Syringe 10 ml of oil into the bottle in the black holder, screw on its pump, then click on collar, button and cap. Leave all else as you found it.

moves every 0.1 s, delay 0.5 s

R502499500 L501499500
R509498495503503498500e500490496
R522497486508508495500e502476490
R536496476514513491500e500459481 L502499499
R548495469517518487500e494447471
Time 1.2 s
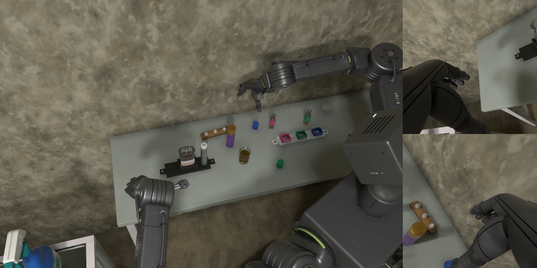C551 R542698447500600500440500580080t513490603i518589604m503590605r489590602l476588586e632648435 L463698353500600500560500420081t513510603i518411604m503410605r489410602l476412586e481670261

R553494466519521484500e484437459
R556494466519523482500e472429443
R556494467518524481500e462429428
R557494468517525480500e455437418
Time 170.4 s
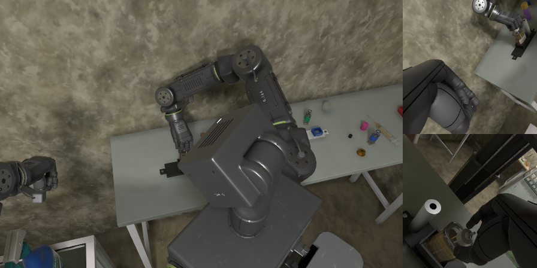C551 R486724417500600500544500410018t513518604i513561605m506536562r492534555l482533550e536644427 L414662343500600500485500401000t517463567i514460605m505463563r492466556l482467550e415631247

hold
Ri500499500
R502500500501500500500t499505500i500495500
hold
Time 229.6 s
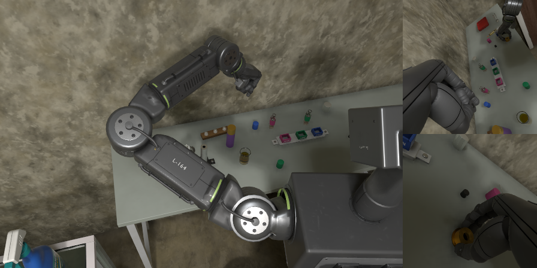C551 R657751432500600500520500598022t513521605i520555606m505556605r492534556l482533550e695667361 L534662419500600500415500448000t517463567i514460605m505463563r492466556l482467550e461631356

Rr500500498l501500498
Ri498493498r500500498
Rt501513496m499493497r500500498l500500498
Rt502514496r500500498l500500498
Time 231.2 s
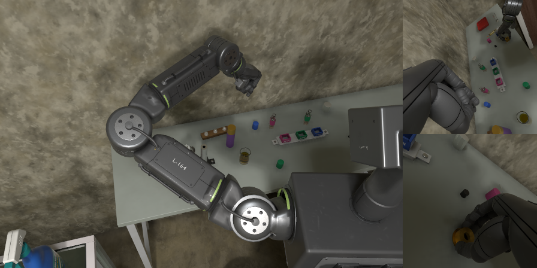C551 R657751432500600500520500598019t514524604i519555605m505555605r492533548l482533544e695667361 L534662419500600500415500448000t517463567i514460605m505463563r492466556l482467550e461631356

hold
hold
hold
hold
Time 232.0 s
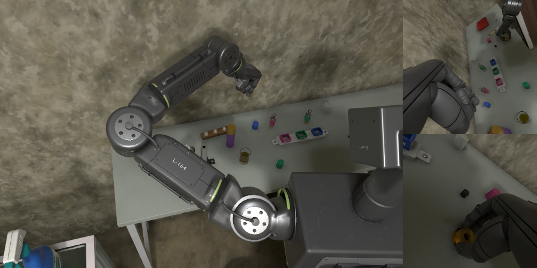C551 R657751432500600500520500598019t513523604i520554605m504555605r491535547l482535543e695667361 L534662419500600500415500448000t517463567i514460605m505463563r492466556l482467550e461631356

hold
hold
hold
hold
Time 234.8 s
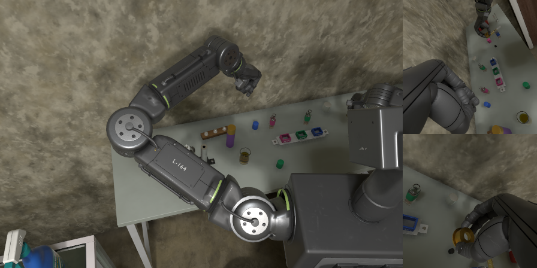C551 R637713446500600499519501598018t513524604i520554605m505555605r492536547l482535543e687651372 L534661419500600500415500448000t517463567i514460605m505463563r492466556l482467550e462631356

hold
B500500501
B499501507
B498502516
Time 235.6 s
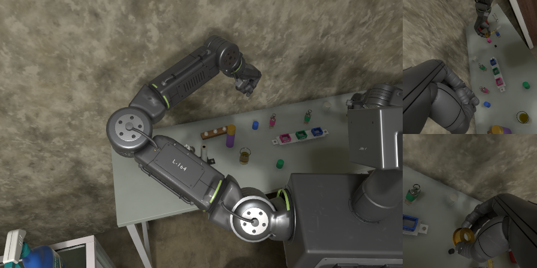C551 R637713446500600499519501598018t513523604i519554605m505555605r492536547l482535543e687651372 L533662419500600500415500447000t517463567i514460605m505463563r492466556l482467550e462631356

B493508565
B492509571
B492509577
B492509581
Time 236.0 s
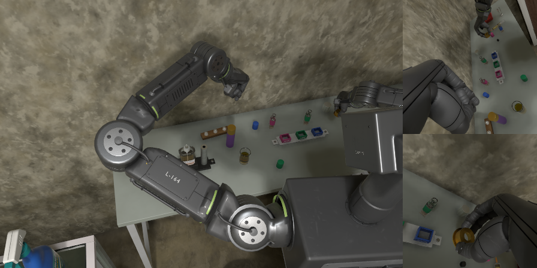C551 R623713449500600499510501599018t513523604i519554605m505555605r492536547l482535543e681651379 L523661413500600500420500440000t517463567i514460605m505463563r492466556l482467550e457631346

B492510584
B491510585
B491510585
B491510583
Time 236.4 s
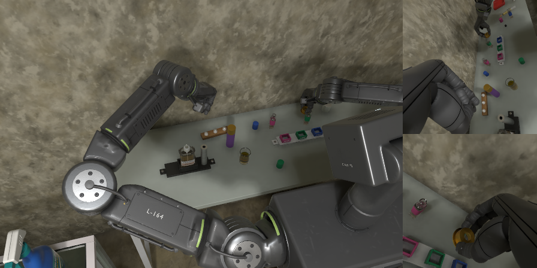C551 R591713453500600499491501600018t513523604i519554605m504555605r492536547l482535543e663651393 L499662398500600500432500426000t517463567i514460605m505463563r492466556l482467550e448631322

R501499498501500500500 B492510580
B493509576
B493508570
B494507563
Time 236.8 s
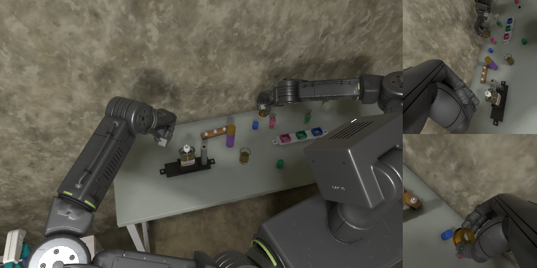C551 R551713448500600499468501595018t513523604i519554605m504555605r492536547l482535543e635651407 L475662373500600500452500412000t517463567i514460605m505463563r492466556l482467550e444631287

B494506555
B495505546
B496505536
B498503525
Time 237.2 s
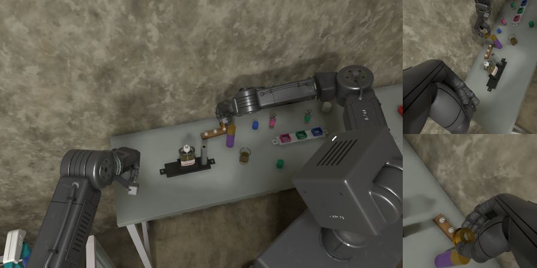C551 R516712434501600500447500585018t513523604i519554605m504555605r492536547l482535543e606651414 L458662345500600501473501404000t517463567i514460605m505463563r492466556l482467550e447631253

B499502514
hold
hold
Rt500518494i499491497m501492497
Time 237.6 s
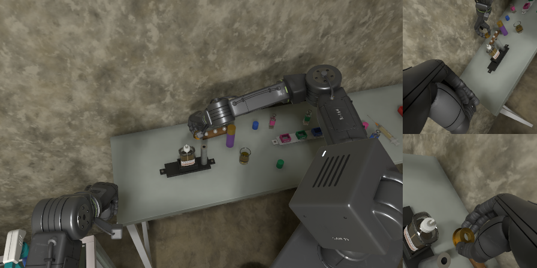C551 R494712422501600500435500576018t513523604i519554605m504555605r492536547l482535543e585651415 L451662324500600501488501401000t517463567i514460605m505463563r492466556l482467550e454631231

hold
hold
R501499499
hold
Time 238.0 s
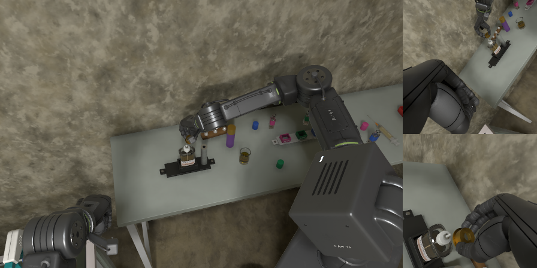C551 R489713418501600500433500574018t513523604i519554605m504555605r492536547l482535543e579651414 L449662319500600500491500400000t517463567i514460605m505463563r492466556l482467550e457631224

hold
Rt504517495m499491497
hold
hold
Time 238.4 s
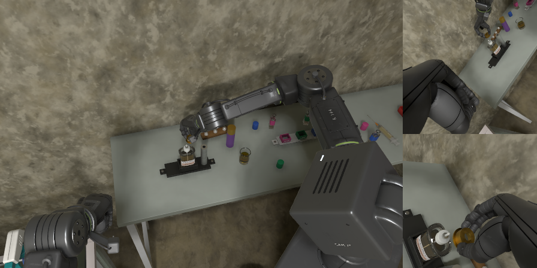C551 R490713418500600500433500574018t511524604i520554605m506556605r492536547l482535543e579651415 L450661320500600500491500400000t517463567i514460605m505463563r492466556l482467550e457631224

hold
hold
hold
hold
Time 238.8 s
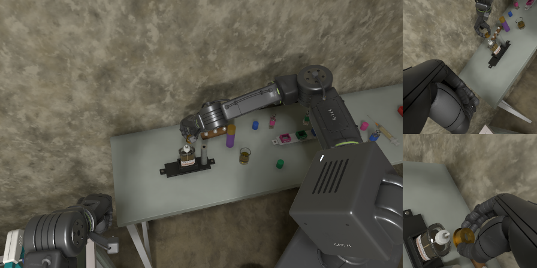C551 R490713418500600500433500574018t511524604i520554605m505556605r492536547l482535543e579651415 L450662320500600500491500400000t517463567i514460605m505463563r492466556l482467550e457631224

hold
hold
hold
hold
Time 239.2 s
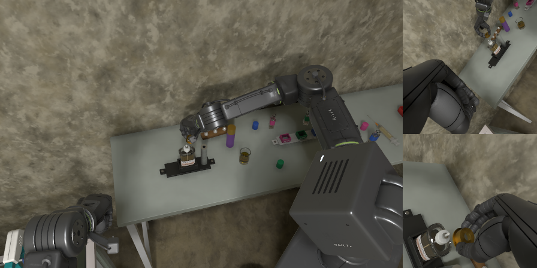C551 R490713418500600500433500574018t512523604i520554605m505555605r492536547l482535543e579651415 L450662320500600500491500400000t517463567i514460605m505463563r492466556l482467550e457631224

hold
hold
hold
hold
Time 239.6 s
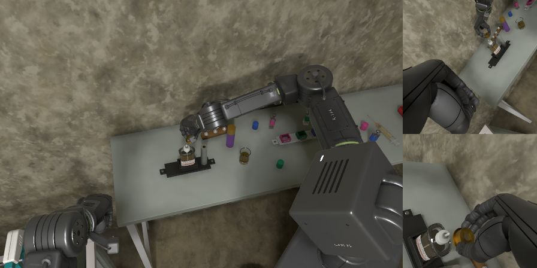C551 R490713418500600500433500574018t512523604i520554605m505555605r492536547l482535543e579651415 L450662320500600500491500400000t517463567i514460605m505463563r492466556l482467550e457631224

hold
hold
hold
hold
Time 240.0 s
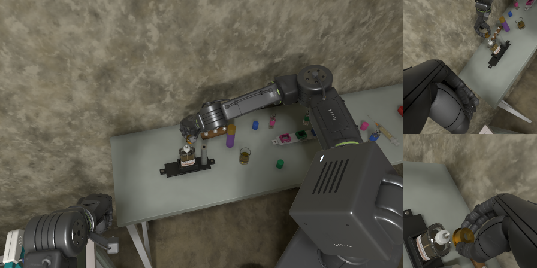C551 R490713418500600500433500574018t512523604i520554605m505555605r492536547l482535543e579651415 L450662320500600500491500400000t517463567i514460605m505463563r492466556l482467550e457631224

hold
hold
hold
hold
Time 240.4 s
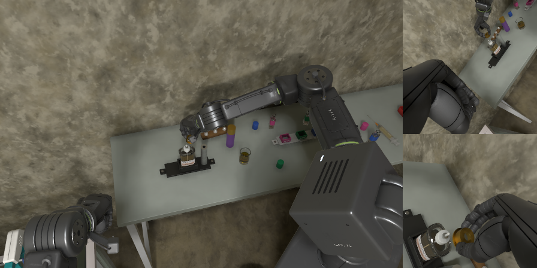C551 R490713418500600500433500574018t512523604i520554605m505555605r492536547l482535543e579651415 L450662320500600500491500400000t517463567i514460605m505463563r492466556l482467550e457631224

Rt503518494
hold
hold
hold
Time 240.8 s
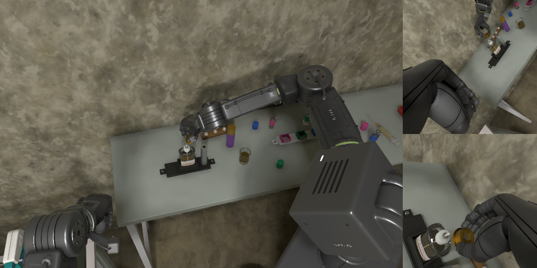C551 R490713418500600500433500574018t512523604i520554605m505555605r492536547l482535543e579651415 L450662320500600500491500400000t517463567i514460605m505463563r492466556l482467550e457631224

hold
hold
hold
hold
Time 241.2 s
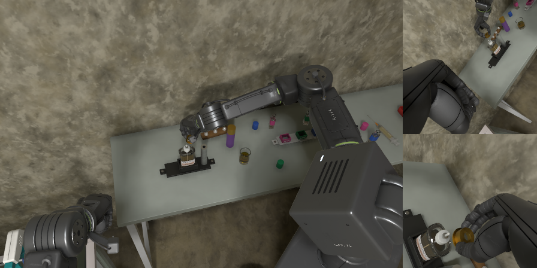C551 R490713418500600500433500574018t513523604i520554605m505555605r492536547l482535543e579651415 L450662320500600500491500400000t517463567i514460605m505463563r492466556l482467550e457631224

hold
hold
hold
hold
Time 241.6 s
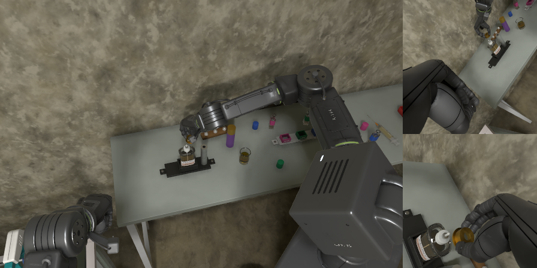C551 R490713418500600500433500574018t513524604i520554605m505555605r492536547l482535543e579651415 L450662320500600500491500400000t517463567i514460605m505463563r492466556l482467550e457631224

hold
hold
hold
hold
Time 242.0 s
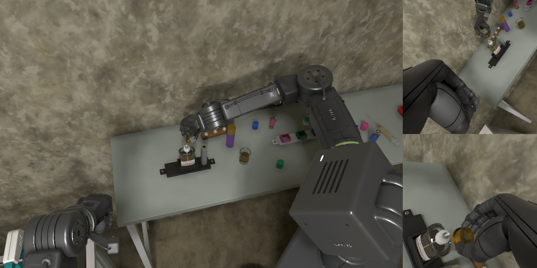C551 R490713418500600500433500574018t513524604i520554605m505555605r492536547l482535543e579651415 L450662320500600500491500400000t517463567i514460605m505463563r492466556l482467550e457631224

hold
hold
hold
hold
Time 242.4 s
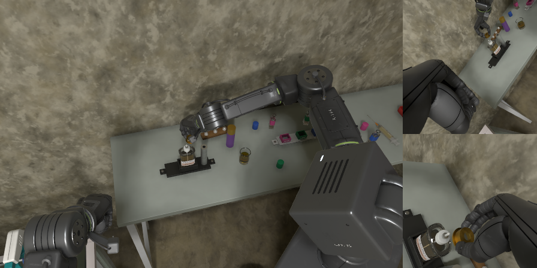C551 R490713418500600500433500574018t513524604i520554605m505555605r492536547l482535543e579651415 L450662320500600500491500400000t517463567i514460605m505463563r492466556l482467550e457631224

hold
hold
hold
hold
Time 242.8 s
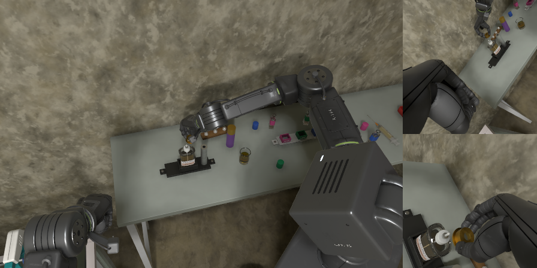C551 R490713418500600500433500574018t513524604i520554605m505555605r492536547l482535543e579651415 L450662320500600500491500400000t517463567i514460605m505463563r492466556l482467550e457631224

Rt501517494
hold
hold
hold
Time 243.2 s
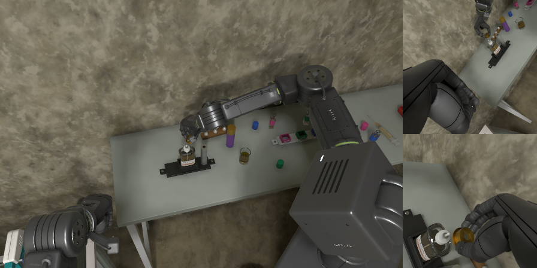C551 R490713418500600500433500574018t513524604i520554605m505555605r492536547l482535543e579651415 L450662320500600500491500400000t517463567i514460605m505463563r492466556l482467550e457631224

hold
hold
hold
hold
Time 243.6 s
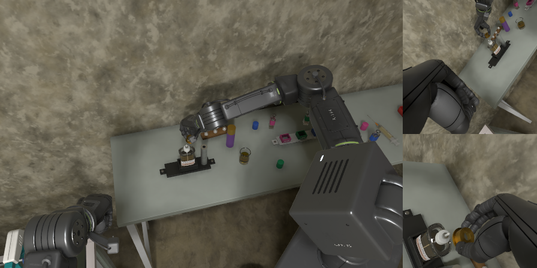C551 R490713418500600500433500574018t513524604i520554605m505555605r492536547l482535543e579651415 L450662320500600500491500400000t517463567i514460605m505463563r492466556l482467550e457631224

hold
hold
hold
hold
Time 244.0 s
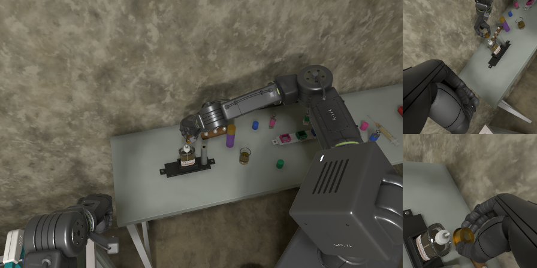C551 R490713418500600500433500574018t513524604i520554605m505555605r492536547l482535543e579651415 L450662320500600500491500400000t517463567i514460605m505463563r492466556l482467550e457631224

hold
hold
hold
hold
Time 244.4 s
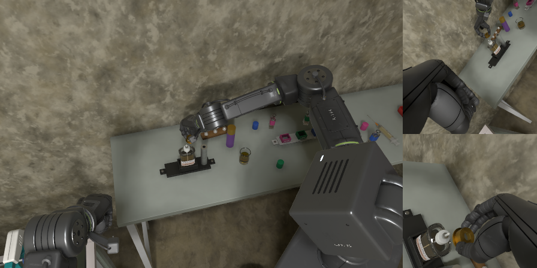C551 R490713418500600500433500574018t513524604i520554605m505555605r492536547l482535543e579651415 L450662320500600500491500400000t517463567i514460605m505463563r492466556l482467550e457631224

hold
hold
hold
hold
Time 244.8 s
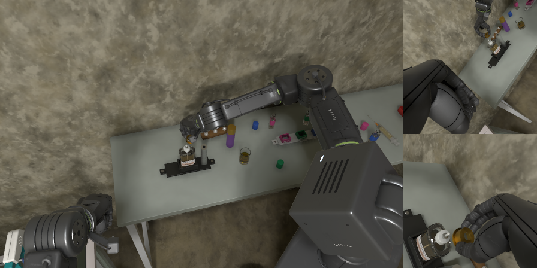C551 R490713418500600500433500574018t513524604i520554605m505555605r492536547l482535543e579651415 L450662320500600500491500400000t517463567i514460605m505463563r492466556l482467550e457631224

hold
hold
hold
hold
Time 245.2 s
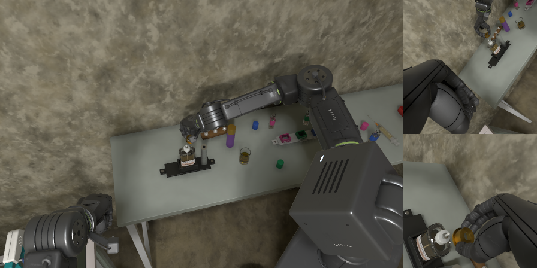C551 R490713418500600500433500574018t513524604i520554605m505555605r492536547l482535543e579651415 L450662320500600500491500400000t517463567i514460605m505463563r492466556l482467550e457631224

hold
hold
hold
hold
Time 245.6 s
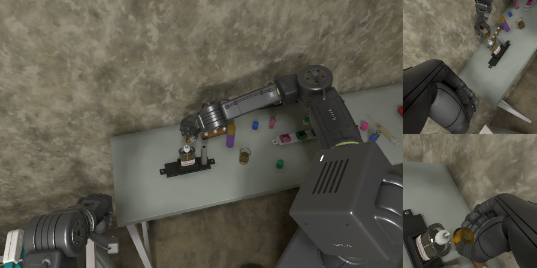C551 R490713418500600500433500574018t513524604i520554605m505555605r492536547l482535543e579651415 L450662320500600500491500400000t517463567i514460605m505463563r492466556l482467550e457631224

hold
hold
hold
hold
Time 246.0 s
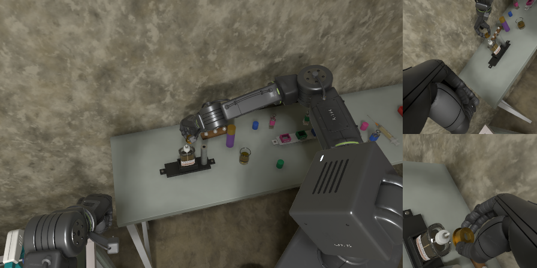C551 R490713418500600500433500574018t513524604i520554605m505555605r492536547l482535543e579651415 L450662320500600500491500400000t517463567i514460605m505463563r492466556l482467550e457631224

Rt501517495m500491496
hold
hold
hold
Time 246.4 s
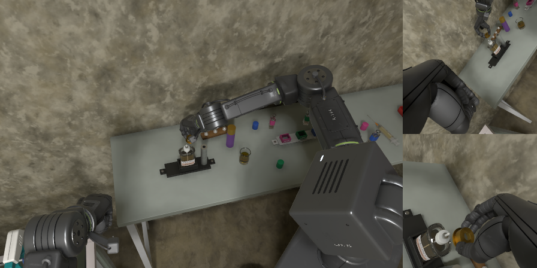C551 R490713418500600500433500574018t513524604i520554605m505555605r492536547l482535543e579651415 L450662320500600500491500400000t517463567i514460605m505463563r492466556l482467550e457631224

hold
hold
hold
hold
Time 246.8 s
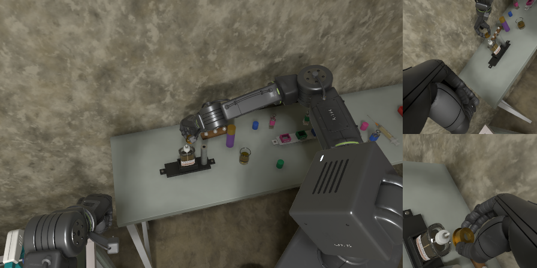C551 R490713418500600500433500574018t513523604i520554605m505555605r492536547l482535543e579651415 L450662320500600500491500400000t517463567i514460605m505463563r492466556l482467550e457631224

hold
hold
hold
hold
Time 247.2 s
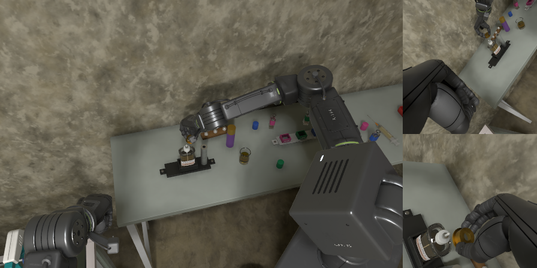C551 R490713418500600500433500574018t513523604i520554605m505555605r492536547l482535543e579651415 L450662320500600500491500400000t517463567i514460605m505463563r492466556l482467550e457631224

hold
hold
hold
hold
